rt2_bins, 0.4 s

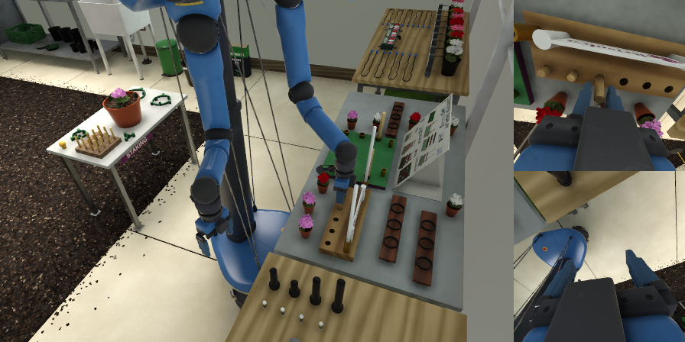R 266 -451 221, 0 0 -100, 0 -100 0, 94. L 436 42 96, 0 0 -100, 26 -97 0, 30. Base. Camera 837 -858 1097, -51 55 -66, 78 62 -8

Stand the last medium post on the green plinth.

0 128 128 128 128 128 128 0 128 128 123 128 128 128 255 128 128 128
